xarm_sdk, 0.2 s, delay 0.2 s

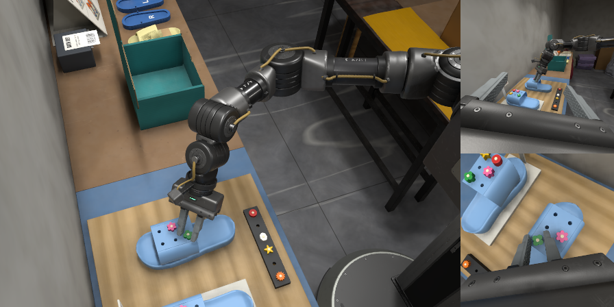R 703 -227 957, 37 37 -86, 71 -71 0, 25. L 509 167 1200, 39 -92 -7, -89 -35 -31, 110. Camera 787 211 1878, -22 -54 -81, -94 34 3
right.set_servo_cartesian([703.2, -227.3, 956.7, 180.0, -31.1, 45.0])
right.set_gripper_position(194)
left.set_servo_cartesian([509.1, 166.8, 1200.3, -102.9, -71.7, -145.0])
left.set_gripper_position(850)

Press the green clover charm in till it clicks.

right.set_servo_cartesian([704.6, -225.3, 966.7, 180.0, -31.1, 45.0])
left.set_servo_cartesian([509.0, 166.7, 1200.4, -102.9, -71.7, -145.0])
